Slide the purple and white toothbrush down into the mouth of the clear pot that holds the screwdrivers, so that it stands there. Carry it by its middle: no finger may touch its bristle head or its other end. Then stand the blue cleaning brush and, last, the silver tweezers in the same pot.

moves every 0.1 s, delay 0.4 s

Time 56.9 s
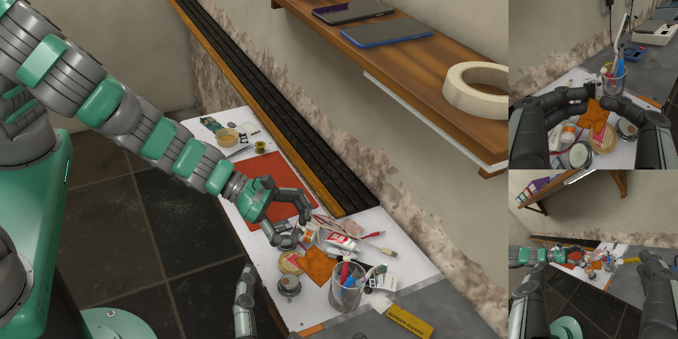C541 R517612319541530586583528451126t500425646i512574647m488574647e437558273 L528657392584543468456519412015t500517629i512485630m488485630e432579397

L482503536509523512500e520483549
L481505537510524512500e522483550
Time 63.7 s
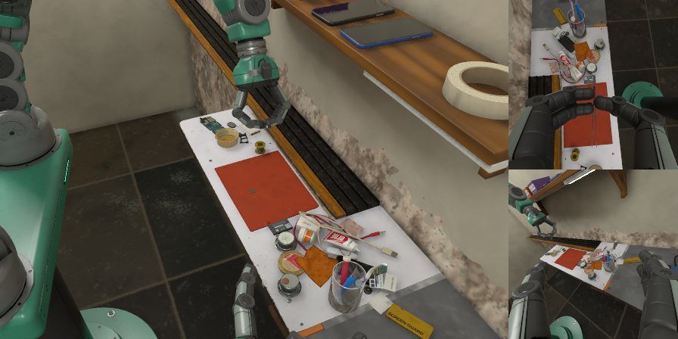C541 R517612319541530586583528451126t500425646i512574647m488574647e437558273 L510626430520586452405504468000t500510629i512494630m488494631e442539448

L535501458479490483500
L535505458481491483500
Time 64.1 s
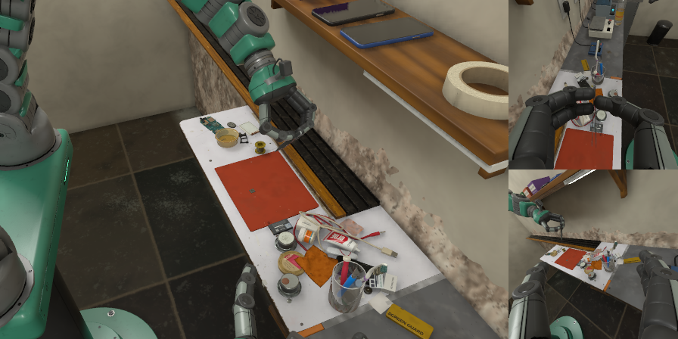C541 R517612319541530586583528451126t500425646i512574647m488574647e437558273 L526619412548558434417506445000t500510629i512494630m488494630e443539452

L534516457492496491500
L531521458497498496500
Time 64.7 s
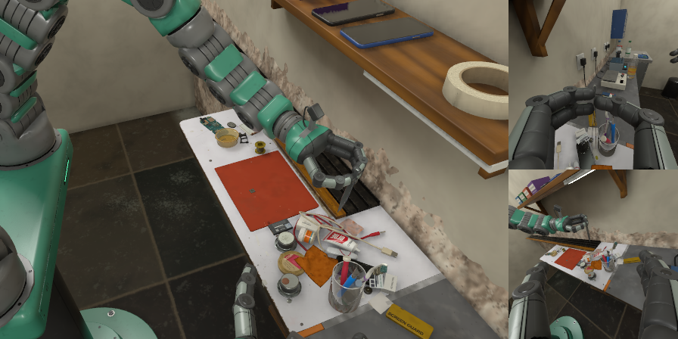C541 R517612319541530586583528451126t500425646i512574647m488574647e437558273 L549621384569516429428506431000t500510629i512494630m488494630e462562445

L501512494
L500507497
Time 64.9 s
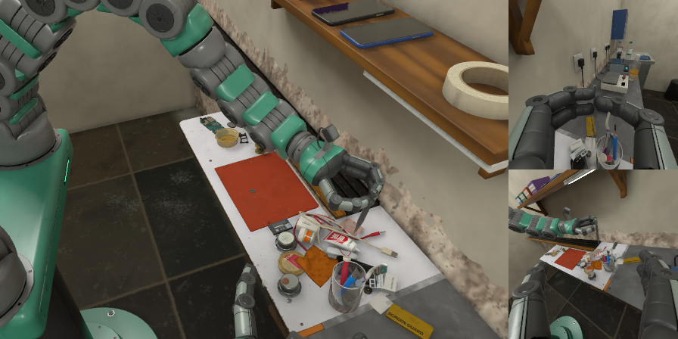C541 R517612319541530586583528451126t500425646i512574647m488574647e437558273 L555626375569515429428506431000t500510629i512494630m488494630e466569439

L500503499
hold
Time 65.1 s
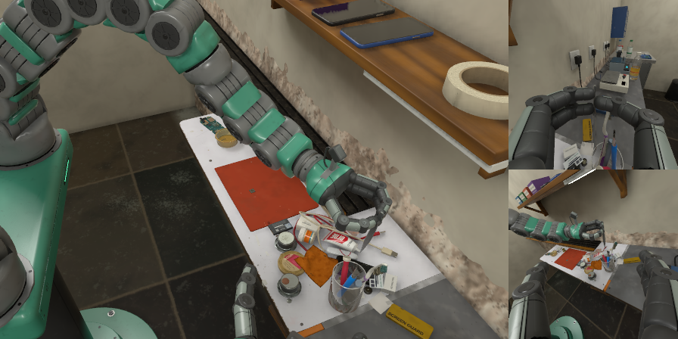C541 R517612319541530586583528451126t500425646i512574647m488574647e437558273 L556631370569515429428506431000t500510629i512494630m488494630e469574434

hold
hold
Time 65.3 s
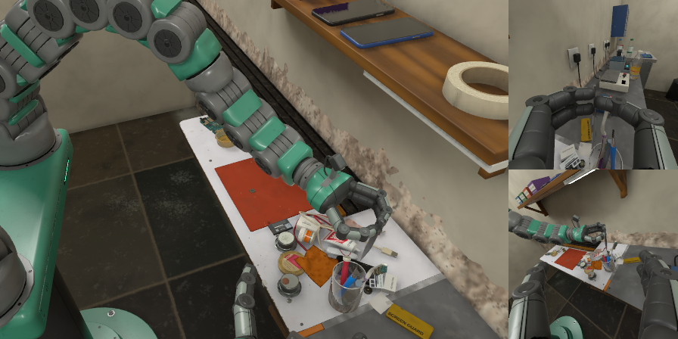C541 R517612319541530586583528451126t500425646i512574647m488574647e437558273 L557634368570515430428507431000t500510629i512494630m488494630e469576433

L504502501499499504500
L507504503498497509500
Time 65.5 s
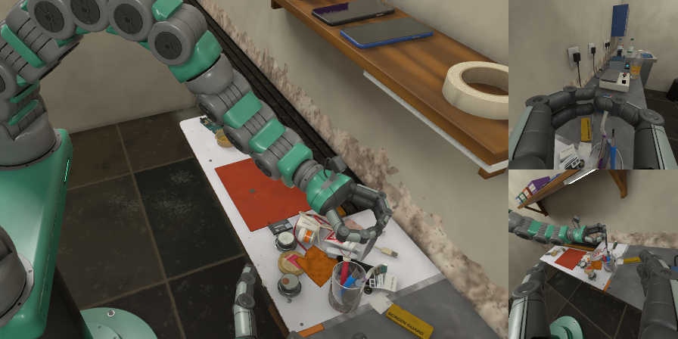C541 R517612319541530586583528451126t500425646i512574647m488574647e437558273 L557634368570515430428507430000t500510629i512494630m488494630e470576433

L510505503496496513500
L510507504496496514500
L506513504497497511500
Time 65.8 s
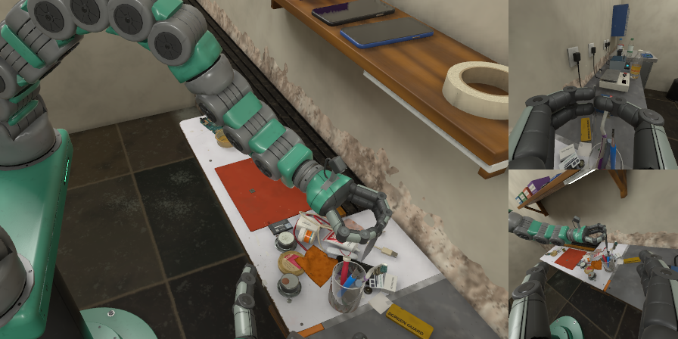C541 R517612319541530586583528451126t500425646i512574647m488574647e437558273 L557634368570515430428507430000t500510629i512494630m488494630e470576433

L500520503499498507500
L495524502500499504500
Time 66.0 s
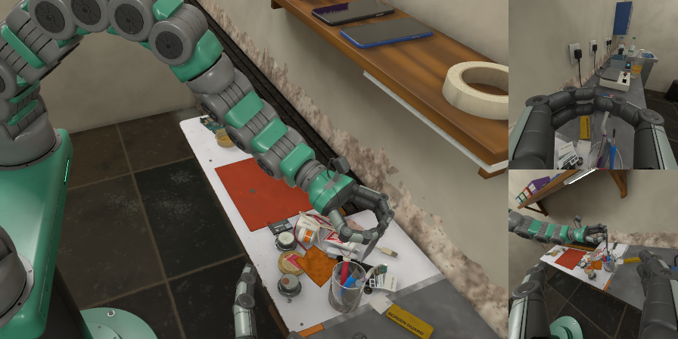C541 R517612319541530586583528451126t500425646i512574647m488574647e437558273 L558635369570518431430501429000t500510629i512494630m488494630e470576433

L493524502
L492523501
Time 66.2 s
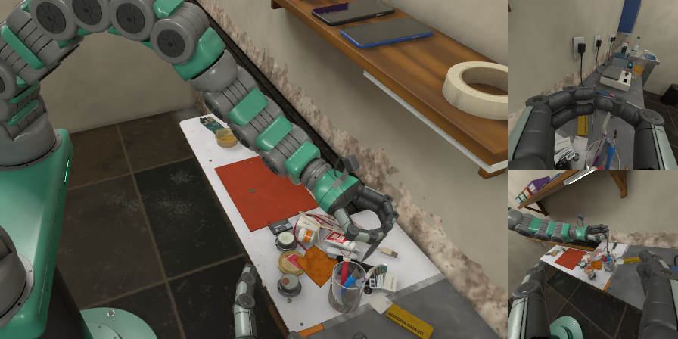C541 R517612319541530586583528451126t500425646i512574647m488574647e437558273 L561637370570523432432491427000t500510629i512494630m488494630e471575433

L492523501
L493520501
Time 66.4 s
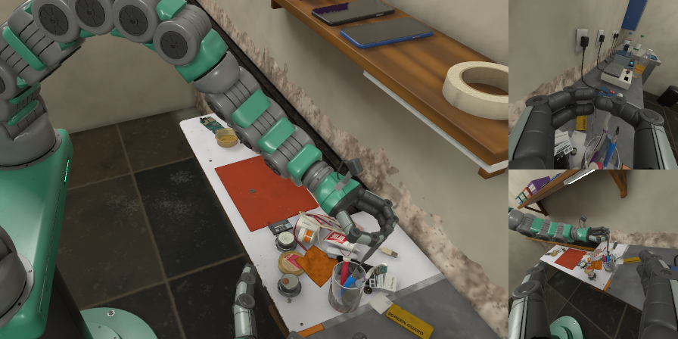C541 R517612319541530586583528451126t500425646i512574647m488574647e437558273 L561641370569526433434486426000t500510629i512494630m488494630e472577433

L494518501
L495515501
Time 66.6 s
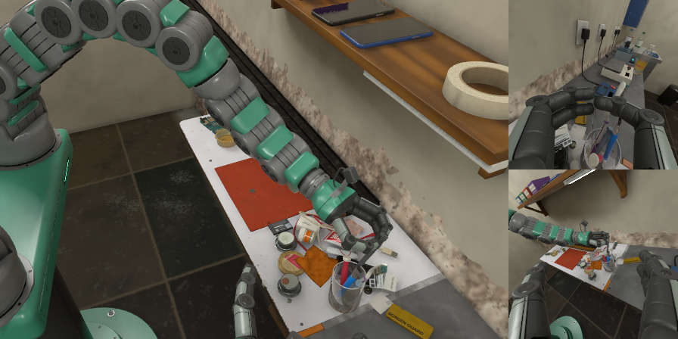C541 R517612319541530586583528451126t500425646i512574647m488574647e437558273 L559647371569527433434486426000t500510629i512494630m488494630e473580433

L496513501
hold
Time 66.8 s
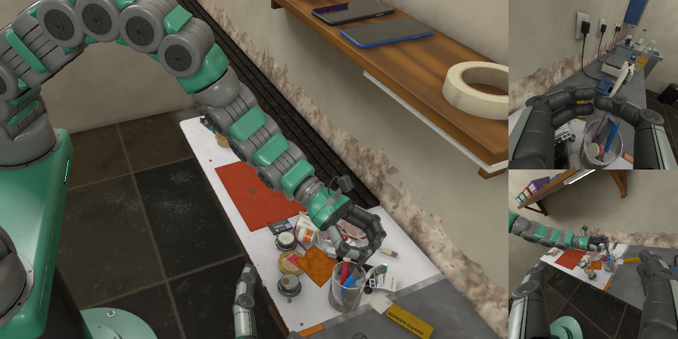C541 R517612319541530586583528451126t500425646i512574647m488574647e437558273 L557652371569527433434486426000t500510629i512494630m488494630e473583433

L500503500
hold
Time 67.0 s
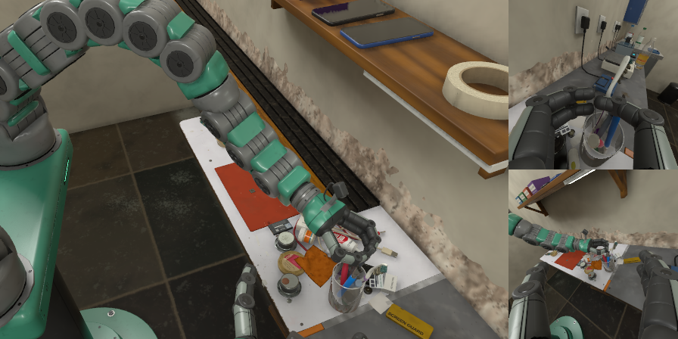C541 R517612319541530586583528451126t500425646i512574647m488574647e437558273 L556655371569527433434486426000t500510629i512494630m488494630e473586433

L500500500
Lt500497499i500503499m500503499
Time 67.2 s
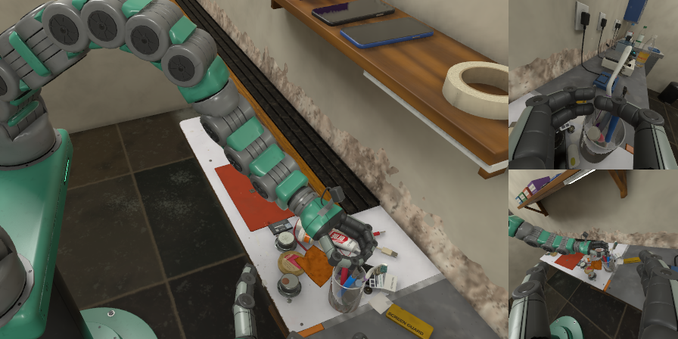C541 R517612319541530586583528451126t500425646i512574647m488574647e437558273 L555658371569527433434486426000t500510629i512494630m488494630e474588433

Lt500499500i500501500m500501500
Lt500501500i500499500m500499500
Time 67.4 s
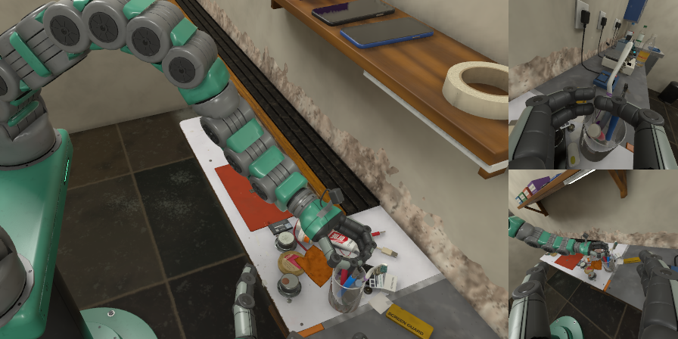C541 R517612319541530586583528451126t500425646i512574647m488574647e437558273 L555659371569527433434486426000t500510629i512494630m488494630e474588433

hold
Lt500502499i500498499m500498499
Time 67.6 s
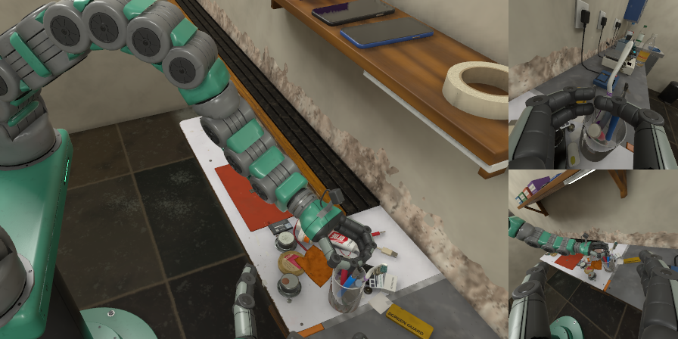C541 R517612319541530586583528451126t500425646i512574647m488574647e437558273 L555659371569527433434486426000t500510629i512494630m488494630e474588433

Lt500503499i500497499m500497499
Lt500506500i500493500m500492500
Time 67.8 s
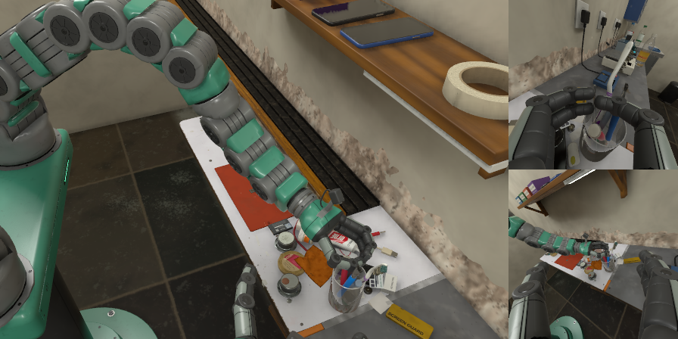C541 R517612319541530586583528451126t500425646i512574647m488574647e437558273 L555659371569527433434486426000t500510629i512494630m488494631e474588433

Lt500507501i500491501m500491501
Lt500504501
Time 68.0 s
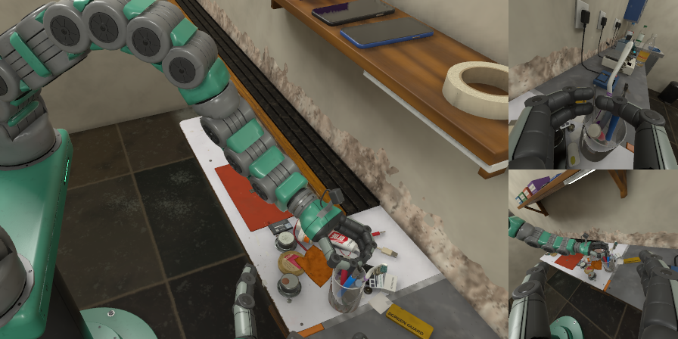C541 R517612319541530586583528451126t500425646i512574647m488574647e437558273 L555659371569527433434486426001t500511629i512493630m488493631e474588433

Lm500496500
hold
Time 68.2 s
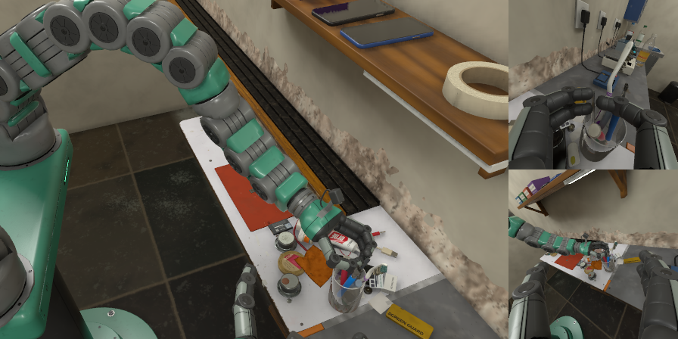C541 R517612319541530586583528451126t500425646i512574647m488574647e437558273 L555659371569527433434486426004t500513628i512491629m488492630e474588433

hold
hold
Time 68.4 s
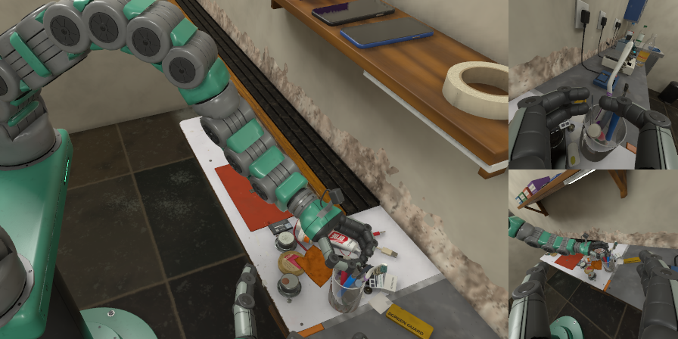C541 R517612319541530586583528451126t500425646i512574647m488574647e437558273 L555659371569527433434486426014t500517629i512486630m488486631e474588433

hold
L496496504t500505500i500495500m500495500
L491491508t500510500i500490500m500490500
